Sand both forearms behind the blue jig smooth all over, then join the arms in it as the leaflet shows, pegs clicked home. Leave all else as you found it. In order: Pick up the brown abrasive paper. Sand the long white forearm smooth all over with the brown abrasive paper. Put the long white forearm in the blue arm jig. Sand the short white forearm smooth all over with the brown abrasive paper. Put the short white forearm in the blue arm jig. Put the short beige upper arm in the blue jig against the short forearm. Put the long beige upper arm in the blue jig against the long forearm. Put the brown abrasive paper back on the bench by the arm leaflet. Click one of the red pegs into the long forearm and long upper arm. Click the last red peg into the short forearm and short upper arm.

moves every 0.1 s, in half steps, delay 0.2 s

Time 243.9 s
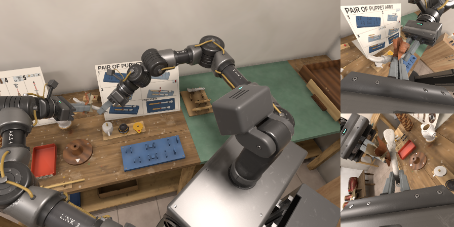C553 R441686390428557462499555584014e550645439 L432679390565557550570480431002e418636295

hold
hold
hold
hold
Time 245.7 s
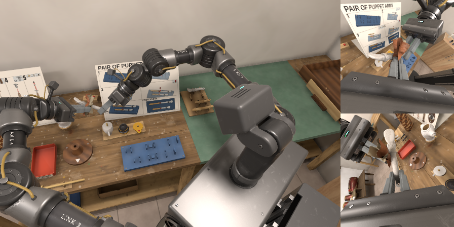C553 R441686390427557462499555584014e550645439 L432680390565557550570480431002e418636296

L500514494
L508484512
L506486510
L499516493
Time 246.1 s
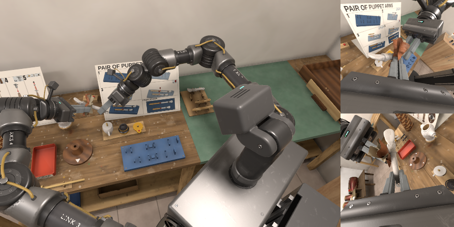C553 R441686390427557462499555584014e550645439 L432680390566557550570480431002e418636296

L500516494
L508484512
L505486509
L499516493
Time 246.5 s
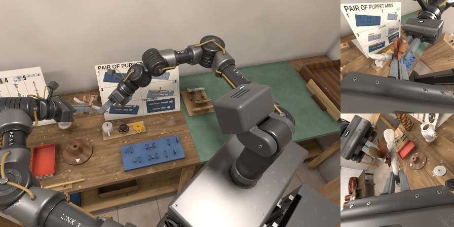C553 R441686390428558462500555584014e550645439 L432680390566556550570480431002e418636296

L500516494
L508484512
L505486509
L499516493
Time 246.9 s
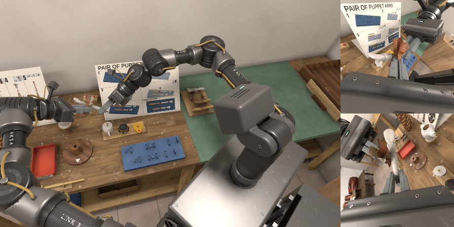C553 R441686390428557462499555584014e550645439 L432680390566557550570480431002e418637296

L500516494
L508484512
L506486510
L499516493
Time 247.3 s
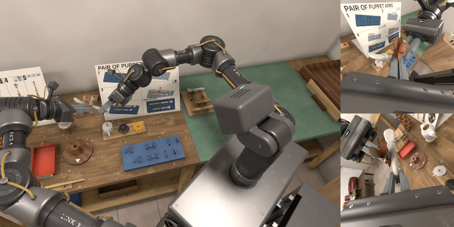C553 R441686390427557462499555584014e550645439 L432680390566557550570480431002e418637296

L500516494
L508484512
L506486510
L499516493
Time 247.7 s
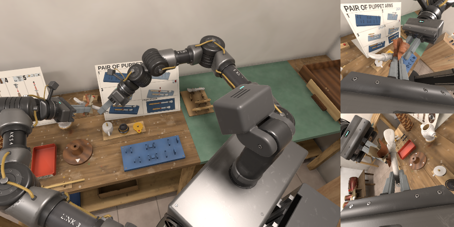C553 R441686390427557462500555584014e550645439 L432680390566557550570480431002e418637296

L500516494
L508484512
L506486510
L499516493
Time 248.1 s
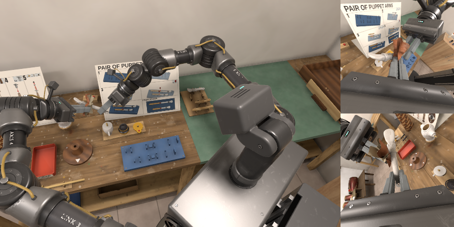C553 R441686390427557462500555584014e550645439 L432680390566556550570480431002e418637296

L500516494
L508486512
L505486509
L498518491
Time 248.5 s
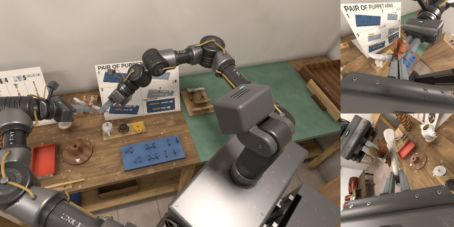C553 R441686390427557462500555584014e550645439 L432680390566556550570480431002e418637296

L496524490
L501502502
L505488509
L508490509
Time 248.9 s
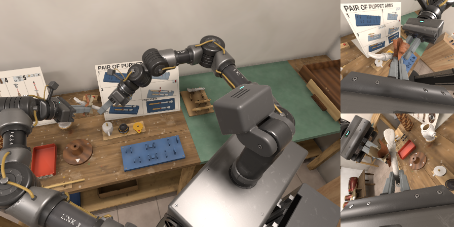C553 R441686390427557462500555584014e550645439 L431681389566556550570480431002e418638295

hold
hold
hold
L502504499
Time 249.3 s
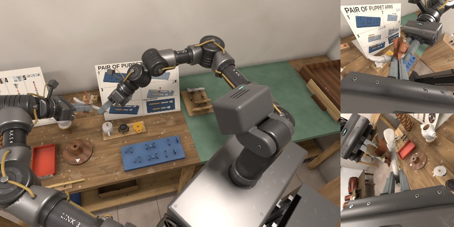C553 R441686390427557462499555584014e550645439 L432679390565557550570480431002e418637296

L506512495
L511510498
L522490510
L525484513
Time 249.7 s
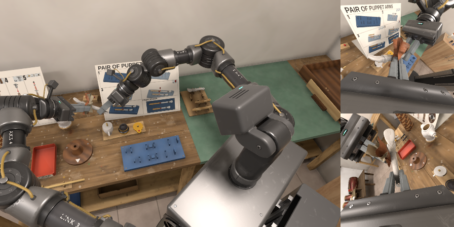C553 R441687390428558462499555584014e550645439 L432680390565557550570480432002e418638295

L516508497
L507526486
L508504501
L512482514
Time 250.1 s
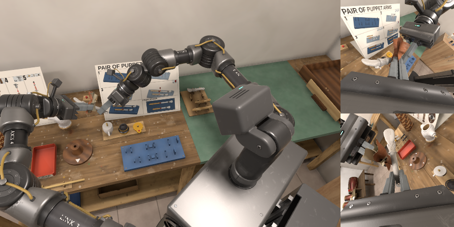C553 R441686390428558462500555584014e550645439 L435680390565557550570480431002e417639293

L505502503
L499520493
L503502503
L508482512
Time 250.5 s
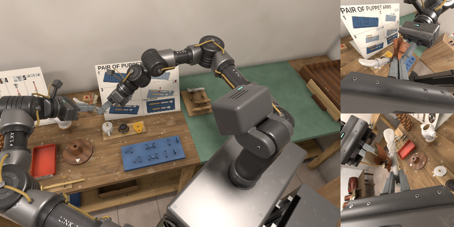C553 R441686390428558462499555584014e550645439 L436681390565557550570480431002e417640293

L503502500
L501520492
L504502505
L509482513
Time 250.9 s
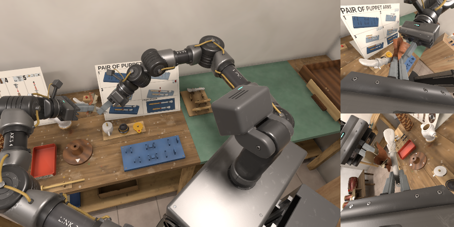C553 R441686390428558462499555584014e550645439 L435681389565557550570480431002e417640293

L503502500
L499520490
L503500503
L509482513
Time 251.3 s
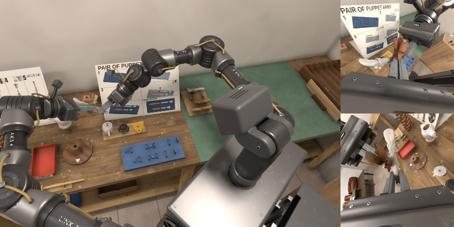C553 R441686390428557462499555584014e550645439 L435681390565557550570480431002e417640293

L504502502
L499522490
L503500503
L509482513
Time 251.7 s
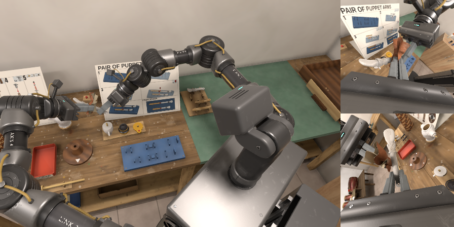C553 R441686390428557462499555584014e550645439 L436681390565557550570480431002e417640293

L504502502
L498520491
L503500503
L508482512
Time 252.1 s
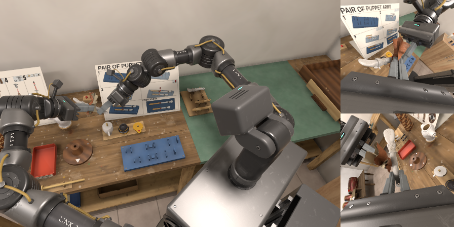C553 R441686390428557462499555584014e550645439 L436681390565557550570480431002e417640293

L504502502
L498520491
L503500503
L509482513
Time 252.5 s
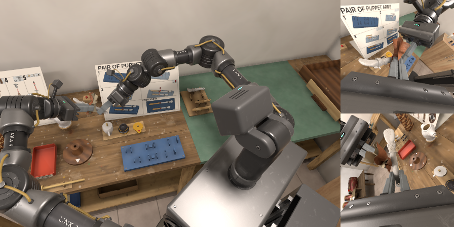C553 R441686390428557462499555584014e550645439 L435681390565557550570480431002e417640293

L504502502
L499520490
L503500503
L509482513
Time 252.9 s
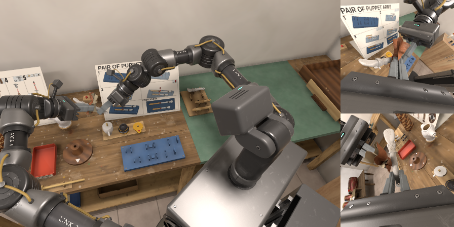C553 R441686390428557462499555584014e550645439 L435681389565557550570480431002e417640293

L504502502
L499520490
L503500503
L509482513
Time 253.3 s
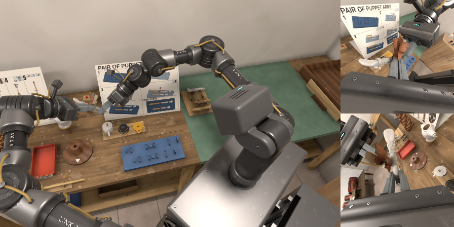C553 R441686390428557462499555584014e550645439 L436681389565557550570480431002e417640293

L504500502
L498520491
L503500503
L509482513
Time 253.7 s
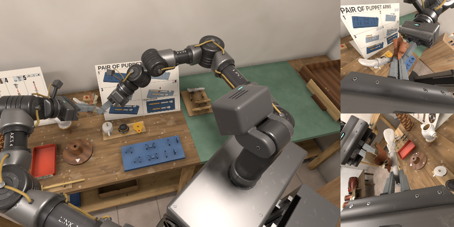C553 R441686390428557462499555584014e550645439 L436681389565557550570480431002e417640293

L504500502
L497524487
L498514494
L502494506
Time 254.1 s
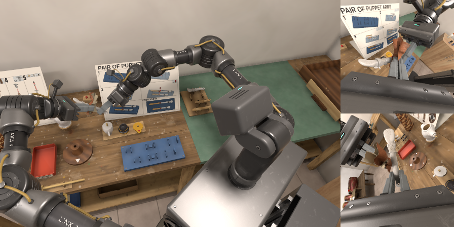C553 R441686390428557462499555584014e550645439 L436680389565557550570480431002e417641293

L506488510
hold
hold
hold
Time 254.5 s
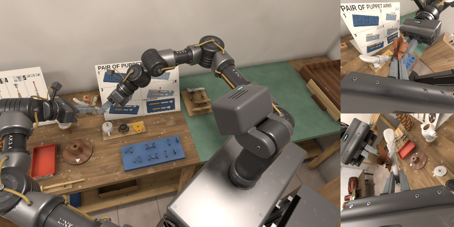C553 R441686390428557462499555584014e550645439 L435680389566557550570480431002e417640294

hold
L500506497
L500510497
L505498506
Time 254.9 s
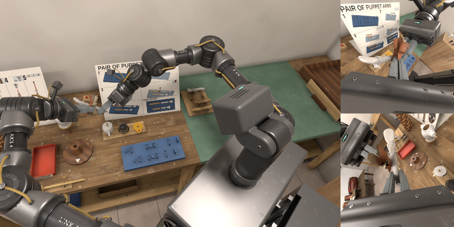C553 R441686390428557462499555584014e550645439 L435680389566557550570480431002e417640294

L512480516
L508492509
L498520489
L498516491
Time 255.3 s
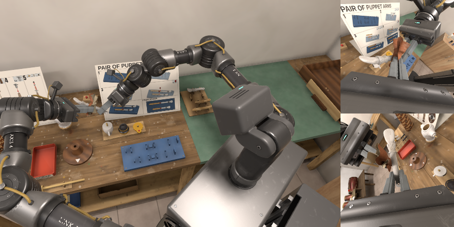C553 R441686390428558462499555584014e550645439 L436679391565557550570480431002e418639295

L506486510
L508488512
L500518494
L500514494
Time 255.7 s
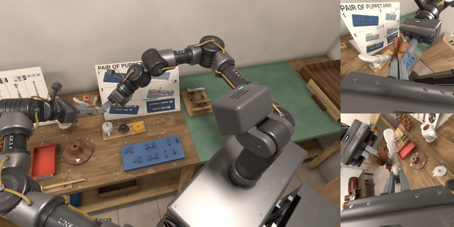C553 R440686390427558462500555584014e550645439 L436679390566556550570480431002e418639295

L506484510
L505486509
L499518493
L500516494
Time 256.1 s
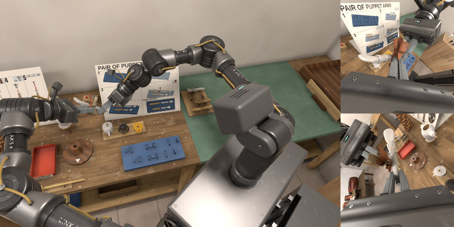C553 R440686390428558462499555584014e550645439 L435679390566556550570480431002e418639295

L508486512
L506486510
L501516492
L500516494
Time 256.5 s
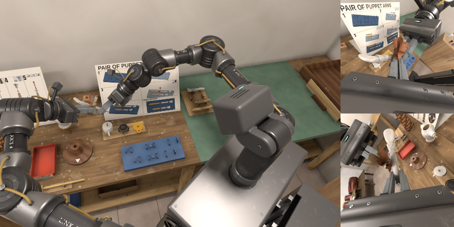C553 R440686390428557462499555584014e550645439 L436679390566556550570480431002e418639295

L506486510
L506486510
L499516493
L500516494
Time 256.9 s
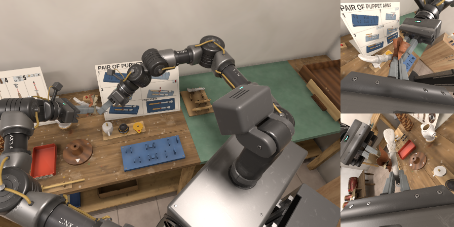C553 R440686390428557462499555584014e550645439 L436679390566557550570480431002e418639295

L506486510
L506486510
L499516493
L499516496
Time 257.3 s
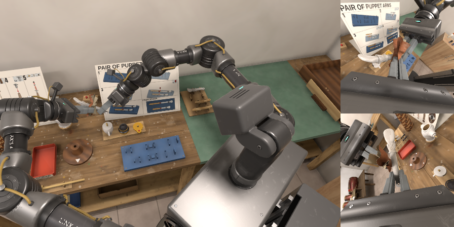C553 R440686390428557462499555584014e550645439 L436679390566556550570480431002e418639295

L505484512
L506486510
L499516493
L500516494
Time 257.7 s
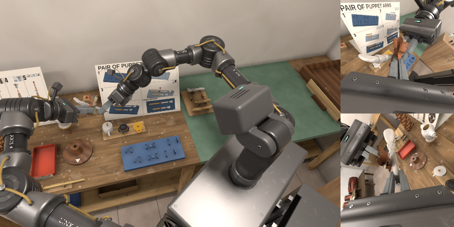C553 R440686390428558462499555584014e550645439 L435679390566556550570480431002e418639295

L508486512
L506486510
L499516493
L500516494
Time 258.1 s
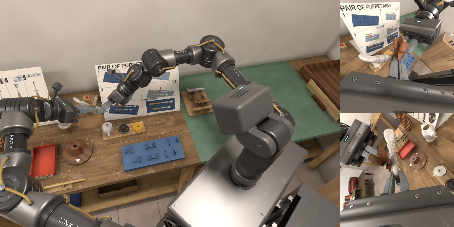C553 R440686390428558462500555584014e550645439 L436679390566556550570480431002e418639296

L506486510
L506486510
L499518493
L498524489
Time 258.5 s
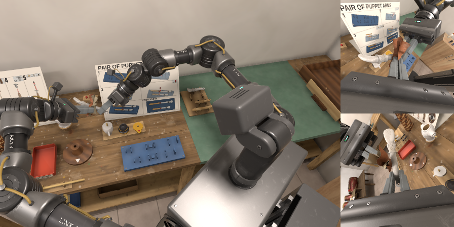C553 R440686390427557462499555584014e550645439 L436679390566556550570480431002e418639296

L500502500
L505486509
hold
hold
